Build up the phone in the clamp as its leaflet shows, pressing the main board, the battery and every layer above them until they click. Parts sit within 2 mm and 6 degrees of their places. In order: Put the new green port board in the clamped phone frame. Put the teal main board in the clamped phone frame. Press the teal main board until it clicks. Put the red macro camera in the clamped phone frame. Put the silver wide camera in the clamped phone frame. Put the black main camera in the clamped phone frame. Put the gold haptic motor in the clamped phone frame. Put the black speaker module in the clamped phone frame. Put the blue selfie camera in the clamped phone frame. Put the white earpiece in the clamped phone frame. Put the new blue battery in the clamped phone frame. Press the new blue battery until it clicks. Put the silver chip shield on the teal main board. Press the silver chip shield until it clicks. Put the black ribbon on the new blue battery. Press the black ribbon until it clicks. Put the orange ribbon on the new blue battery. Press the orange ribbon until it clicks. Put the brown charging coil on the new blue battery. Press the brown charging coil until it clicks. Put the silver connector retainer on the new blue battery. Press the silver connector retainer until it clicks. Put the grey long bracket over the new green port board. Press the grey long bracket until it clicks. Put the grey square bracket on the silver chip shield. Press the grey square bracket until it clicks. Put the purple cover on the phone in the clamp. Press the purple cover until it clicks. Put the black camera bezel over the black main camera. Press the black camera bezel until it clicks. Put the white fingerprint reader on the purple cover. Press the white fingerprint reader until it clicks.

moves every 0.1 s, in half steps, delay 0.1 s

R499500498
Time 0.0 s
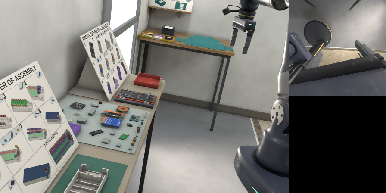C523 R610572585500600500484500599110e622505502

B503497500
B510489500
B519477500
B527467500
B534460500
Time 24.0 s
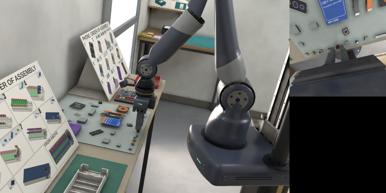C523 R513640512500600499520501598018e554506506

R501518502
R501514502
hold
hold
R500500500500500500495
hold
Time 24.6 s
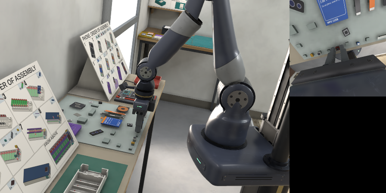C523 R513642512500600499520501598018e551508506

hold
R500498500500500500496
hold
hold
R503500501
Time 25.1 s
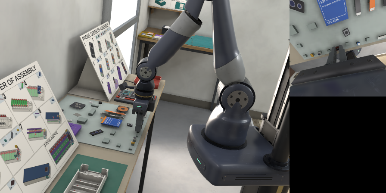C523 R513642512500600499520501598011e551508506

R503500501500500500497
hold
hold
R498474508
R496452522
R489458556
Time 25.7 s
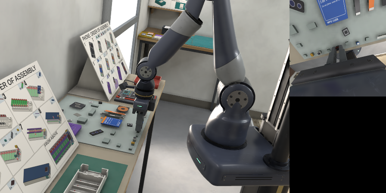C523 R513638513500600499520501598011e556505507

R484478588
R482492606
R482498606
R479500608
R482500609
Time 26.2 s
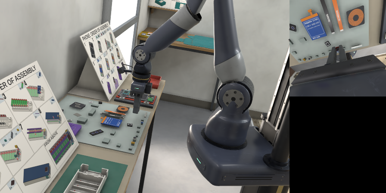C523 R508634538500600499520501598011e554508518

R482500609
R481500607
R480500610
R481502607
R482504602
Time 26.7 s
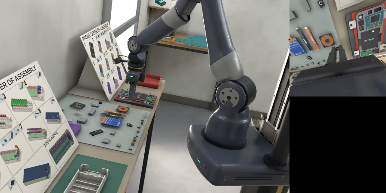C523 R503634568500600499520501598011e549515533

R484508588
R490518560
R494528531
R499520510
R501506502
